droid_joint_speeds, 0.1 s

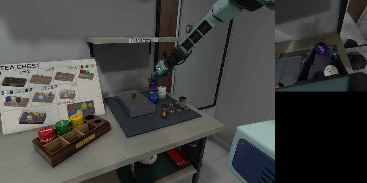R joints 19 69 26 70 33 0 113, 840 8 112, 72 19 -67, 26 -97 0, 48. Torso joints 436. Camera -45 353 393, 90 -24 -36, -26 -97 0

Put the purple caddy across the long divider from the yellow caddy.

[-0.04, -0.20, 0.22, 0.45, -0.01, -0.26, -0.07, 0.72, 0.000]
